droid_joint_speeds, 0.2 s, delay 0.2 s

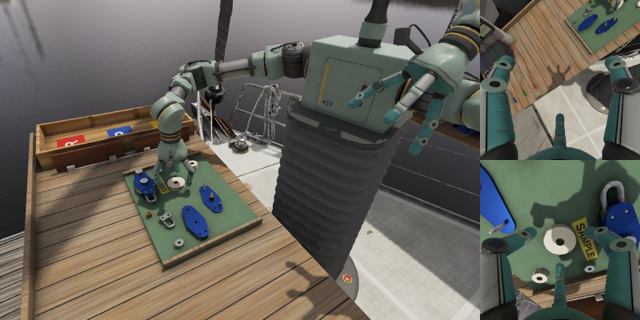R joints 67 54 -75 98 -138 107 -102, 492 -333 903, 0 0 -100, 34 -94 0, 84, tips 0 -49 147, 43 25 147, -43 25 146. L joints 103 52 -46 141 -118 125 -63, 357 182 1256, 52 -28 -81, -39 -92 7, 142, tips 0 82 147, 71 -41 147, -71 -41 147. Torso joints 416. Base. Camera 870 279 1465, -62 -54 -57, -68 73 5

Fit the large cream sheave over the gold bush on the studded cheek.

[-0.05, -0.01, 0.00, -0.02, -0.01, -0.05, 0.02, 0.50, 0.000, 0.013, 0.000, -0.010, -0.003, 0.000, 0.010, -0.004, 0.000, 0.00, 0.00, 0.00, 0.00, 0.00, 0.00, 0.00, 0.00, 0.000, 0.000, 0.000, 0.000, 0.000, 0.000, 0.000, 0.000, 0.000, 0.000, 0.000, 0.000, 0.00]
